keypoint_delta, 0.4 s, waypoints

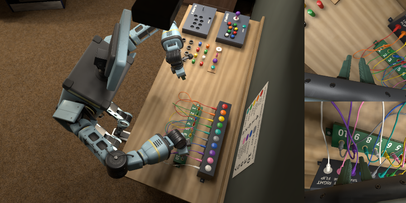R 180 1299 423, 34 94 5, -16 0 99, 20. L 179 1196 848, 34 94 5, 18 -2 -98, 20. Base. Camera 1396, -1 87 49, 100 1 0

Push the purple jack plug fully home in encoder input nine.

R499514498498500506499499497 L500500500
